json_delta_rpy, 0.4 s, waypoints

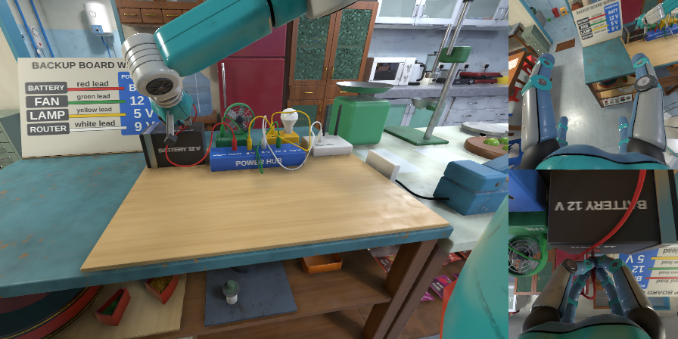R 661 -304 130, 66 -47 -59, 74 33 58, 5, tips 0 -6 122, 8 0 123, 0 13 122, -13 0 122. L 341 367 429, 72 -48 -50, -29 -86 42, 126, tips 0 73 123, 73 0 123, 0 -73 123, -73 0 123. Base. Head -44 28. Camera 142 -63 271, 64 -61 -47, -69 -72 0

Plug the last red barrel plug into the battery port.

{"right": {"position": {"x": 0.2, "y": 0.3, "z": -4.6}, "rotation": {"roll": 0.0, "pitch": 0.1, "yaw": 0.0}, "grip": 0.00, "thumb": {"thumb_x": 0.0, "thumb_y": 1.0, "thumb_z": 0.0}, "index": {"index_x": -3.0, "index_y": 0.0, "index_z": -1.0}, "middle": {"middle_x": 0.0, "middle_y": -23.2, "middle_z": -15.9}, "ring": {"ring_x": 24.7, "ring_y": 0.0, "ring_z": -16.6}}, "left": {"position": {"x": 0.1, "y": 0.2, "z": -0.1}}, "head": {"pan": 0.2, "tilt": 0.0}}
